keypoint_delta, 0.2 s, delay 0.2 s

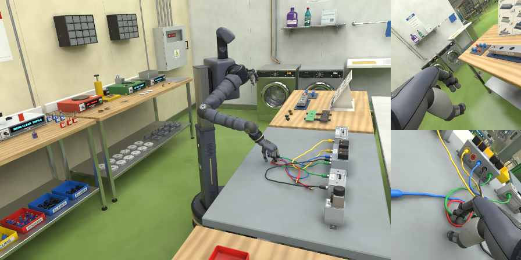R 360 763 1590, 0 100 0, 96 0 -29, 21, tips 15 29 125, 24 64 125, 6 65 125, -10 40 67, -22 39 59. L 477 535 2677, 27 94 23, -64 35 -68, 33, tips 15 -23 124, 23 -71 125, 6 -70 126, -10 -40 66, -21 -39 59. Base. Camera 778, -3 33 94, 100 8 0

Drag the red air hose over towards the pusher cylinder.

R500501500513500496488500503t500508500i500494500m500492500r500500500l500500500 L500500500503499503497502497t500500500i500500500m500500500r500500500l500500499
